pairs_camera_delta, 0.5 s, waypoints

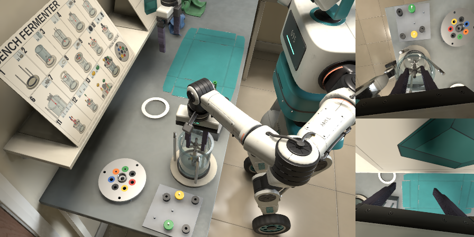R -33 -330 1226, -1 63 77, 41 -70 58, 128. L 61 90 994, -1 63 78, -96 -22 17, 40. Base. Camera 973, 0 -63 -77

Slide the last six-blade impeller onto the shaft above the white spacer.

R: position x=+0 y=+0 z=+0 | L: position x=-1 y=+13 z=+16 rotation rx=+0.0 ry=-0.1 rz=+0.1 grip=-9 | base forward=+0 left=+0 turn_left=+0.0
